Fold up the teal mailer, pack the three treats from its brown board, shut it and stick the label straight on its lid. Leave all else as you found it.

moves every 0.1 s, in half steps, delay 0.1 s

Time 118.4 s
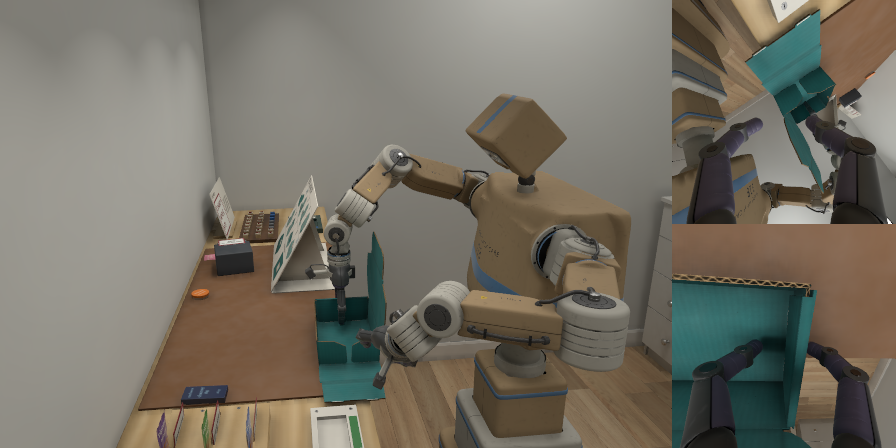C517 R499664573500600505492495600049t500467646i500533647e537573607 L520642488486561578416451523050t500534646i500467647e587593419

R504500496506500501500 L508524503480556570500
R502498496506500501500 L508528505480556568500
R502500496 L505534507480552564500e496498500
R502506498 L503540508483544555500
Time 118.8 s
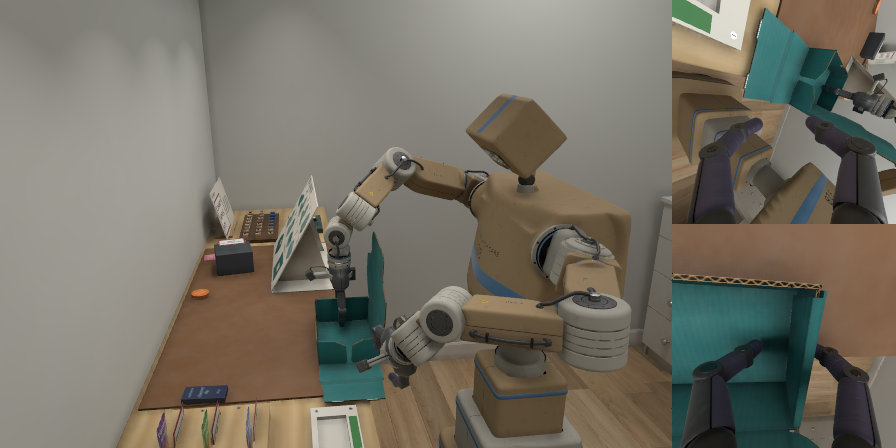C517 R499664572500600509492491599049t500467646i500533647e538574602 L522648488485564575467425557050t500534646i500467647e588593419

R502512500e495522491 L503544508486532539500
R502512500500500502500e493524493 L503548508492518521500
R504510502e495520493 L503552508497506510500
R504512504 L501554508
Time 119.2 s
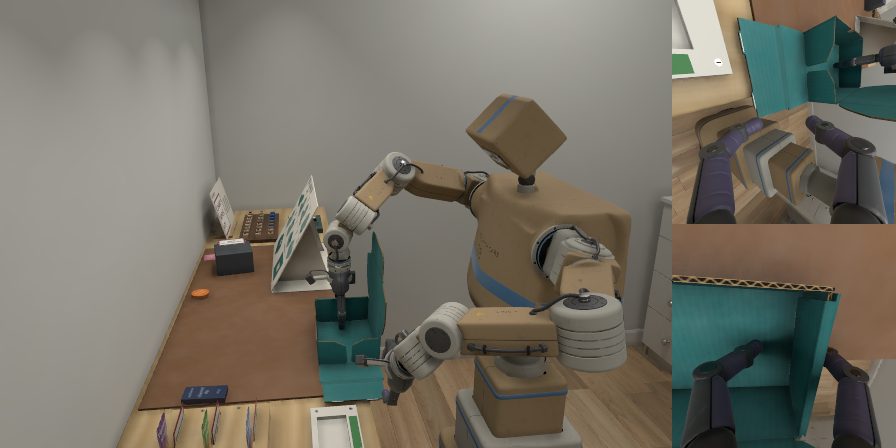C517 R499666570499600510492490599048t500468646i500533647e538577601 L522658489484566573506427568050t500534646i500467647e586594419

R501516506t500498501 L501544506
Rt500497501 L500522504
Rt500496502
Rt500496502
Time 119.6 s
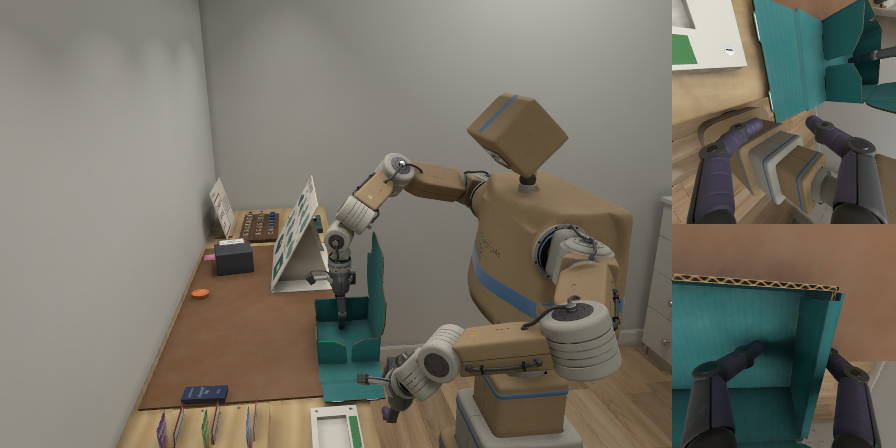C517 R499666570499600508491492599047t500469645i500533647e537578603 L522667490483566573507427568050t500534646i500467647e584598420

R503514506t500495502
hold
Rt500494502
Rt500494503
Rt500493503 L500496502
hold
Rt500492502 L500496502
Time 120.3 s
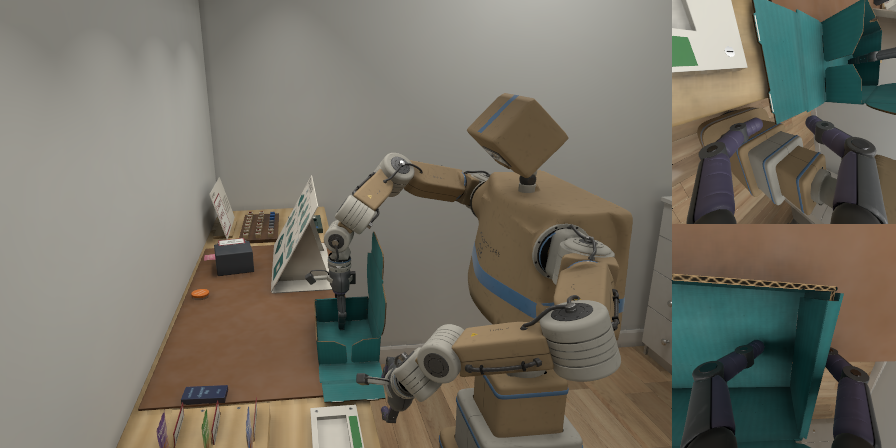C517 R499666570499600508491492599048t500469646i500533647e537578603 L522667490483566573507427568050t500534646i500467647e584598420

hold
Rt500492502
Rt500491502
L499498514
L496498528500502500500
L495496534500504500500
